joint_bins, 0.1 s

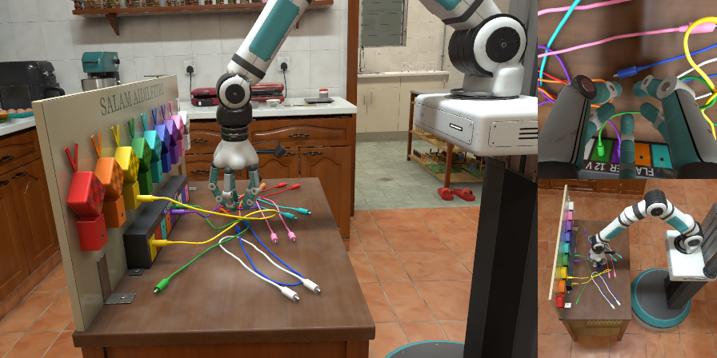R joints -3 42 103 -8 34 -28, 600 9 867, 3 -8 -100, 79 61 -2, 33, tips 0 -24 147, 23 -8 147, 14 20 147, -14 20 147, -23 -7 146. Torso joints 722. Base. Camera 515 908 1184, 1 -96 -28, -100 0 -4

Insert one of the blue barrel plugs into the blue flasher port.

128 128 127 128 128 127 53 128 128 128 128 128 128 128 128 128 128 128 128 128 128 128 128 128 128 128
